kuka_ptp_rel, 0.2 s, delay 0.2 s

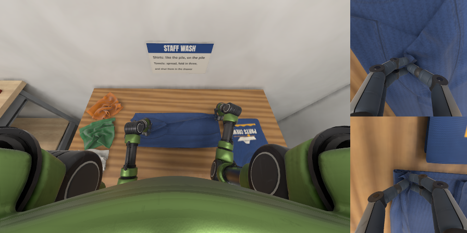R joints 18 -1 103 19 -66 150, 504 -321 850, 0 0 -100, -98 -17 0, 0, tips 0 -7 142, 12 9 144, -12 10 145. L joints 0 -22 122 16 -63 155, 387 191 855, 0 0 -100, 92 -39 0, 0, tips 0 5 141, 12 -8 144, -12 -7 144. Torso joints 677. Base. Head 0 63. Camera 95 0 1663, 45 0 -89, 0 -100 0

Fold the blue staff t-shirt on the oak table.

R: PTP_REL {A1 -0.01, A2 0.04, A3 -0.06, A4 -0.01, A5 0.01, A6 0.01}
R: SET_thumb({thumb_x 0.0, thumb_y -6.1, thumb_z 4.3})
R: SET_index({index_x 0.0, index_y 4.6, index_z 2.5})
R: SET_middle({middle_x 0.0, middle_y 4.8, middle_z 2.6})
L: PTP_REL {A1 -0.05, A2 -0.08, A3 -0.01, A4 -0.02, A5 0.08, A6 0.03}
L: SET_thumb({thumb_x 0.0, thumb_y 8.1, thumb_z 5.2})
L: SET_index({index_x 0.0, index_y -7.0, index_z 4.4})
L: SET_middle({middle_x 0.0, middle_y -6.0, middle_z 3.3})
